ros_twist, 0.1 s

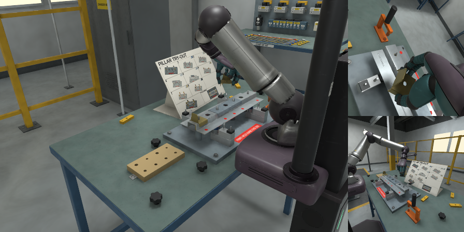R 441 -213 162, 2 1 -100, -81 -58 -2, 46, tips 15 14 124, 23 76 125, 6 76 126, -10 43 56, -22 42 51. Base. Camera -244 794 591, 64 -62 -45, -71 -71 -4

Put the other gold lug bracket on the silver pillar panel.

twist: {linear: {x: -0.094, y: -0.142, z: -0.011}, angular: {x: 0.01, y: 0.02, z: -0.94}}
gripper: {position: 0.031}
thumb: {thumb_x: 0.000, thumb_y: 0.000, thumb_z: 0.000}
index: {index_x: 0.000, index_y: 0.000, index_z: 0.000}
middle: {middle_x: 0.000, middle_y: 0.000, middle_z: 0.000}
ring: {ring_x: 0.000, ring_y: 0.000, ring_z: 0.000}
little: {little_x: 0.000, little_y: 0.000, little_z: 0.000}
cmd_vel: {linear: {x: 0.000, y: 0.000}, angular: {z: 0.00}}
